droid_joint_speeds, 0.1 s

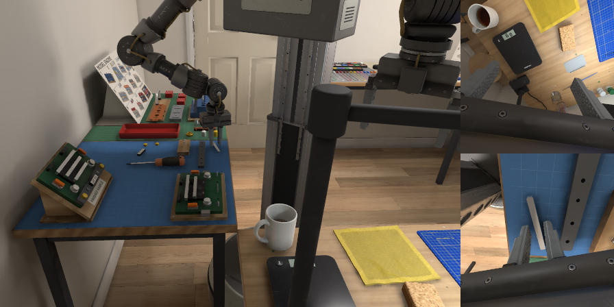R joints 35 38 -126 121 -28 -70 -91, 90 -240 27, 0 0 -100, 82 -57 0, 21. L joints -42 132 17 127 -46 6 152, 399 412 362, 0 0 -100, 0 100 0, 110. Torso joints 926. Camera 998 479 590, -72 -51 -47, -59 81 2

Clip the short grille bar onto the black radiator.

[-0.10, 0.05, 0.11, -0.09, 0.14, 0.05, -0.24, 0.81, 0.01, 0.00, 0.00, -0.01, 0.00, 0.02, -0.01, 0.00, -0.005]
